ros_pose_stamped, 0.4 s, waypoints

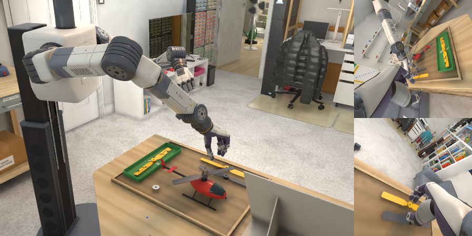R 668 -120 893, 16 -11 -98, 65 76 2, 31, tips 15 24 125, 24 70 125, 6 70 126, -10 41 66, -21 39 60. L 524 90 1020, 40 -13 -91, -11 98 -19, 16, tips 15 -25 124, 15 -69 125, 7 -43 73, -10 -41 65, -21 -39 59. Base. Camera 669 -1157 1521, -14 90 -42, 99 16 3
right_pose: {position: {x: 0.6677, y: -0.1202, z: 0.8931}, orientation: {x: 0.344, y: 0.934, z: -0.023, w: 0.096}}
right_gripper: {position: 0.0313}
right_thumb: {thumb_x: 0.0150, thumb_y: 0.0237, thumb_z: 0.1246}
right_index: {index_x: 0.0236, index_y: 0.0698, index_z: 0.1254}
right_middle: {middle_x: 0.0060, middle_y: 0.0702, middle_z: 0.1255}
right_ring: {ring_x: -0.0098, ring_y: 0.0408, ring_z: 0.0664}
right_little: {little_x: -0.0209, little_y: 0.0387, little_z: 0.0597}
left_pose: {position: {x: 0.5237, y: 0.0904, z: 1.0203}, orientation: {x: -0.073, y: 0.973, z: -0.081, w: 0.202}}
left_gripper: {position: 0.0159}
left_thumb: {thumb_x: 0.0154, thumb_y: -0.0252, thumb_z: 0.1240}
left_index: {index_x: 0.0149, index_y: -0.0690, index_z: 0.1250}
left_middle: {middle_x: 0.0067, middle_y: -0.0432, middle_z: 0.0735}
left_ring: {ring_x: -0.0100, ring_y: -0.0407, ring_z: 0.0654}
left_little: {little_x: -0.0212, little_y: -0.0392, little_z: 0.0593}
base: {forward: 0.0000, left: 0.0000, turn_left: 0.000}

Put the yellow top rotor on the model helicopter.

right_pose: {position: {x: 0.7145, y: -0.0989, z: 0.8939}, orientation: {x: 0.294, y: 0.951, z: -0.049, w: 0.084}}
right_gripper: {position: 0.0315}
right_thumb: {thumb_x: 0.0152, thumb_y: 0.0238, thumb_z: 0.1245}
right_index: {index_x: 0.0237, index_y: 0.0691, index_z: 0.1253}
right_middle: {middle_x: 0.0060, middle_y: 0.0703, middle_z: 0.1255}
right_little: {little_x: -0.0206, little_y: 0.0388, little_z: 0.0598}
left_pose: {position: {x: 0.5237, y: 0.0905, z: 1.0202}, orientation: {x: -0.073, y: 0.973, z: -0.081, w: 0.202}}
left_gripper: {position: 0.0162}
left_thumb: {thumb_x: 0.0154, thumb_y: -0.0245, thumb_z: 0.1244}
left_index: {index_x: 0.0148, index_y: -0.0687, index_z: 0.1249}
left_middle: {middle_x: 0.0066, middle_y: -0.0433, middle_z: 0.0737}
left_ring: {ring_x: -0.0101, ring_y: -0.0407, ring_z: 0.0648}
left_little: {little_x: -0.0208, little_y: -0.0391, little_z: 0.0592}
base: {forward: -0.0001, left: -0.0001, turn_left: 0.000}
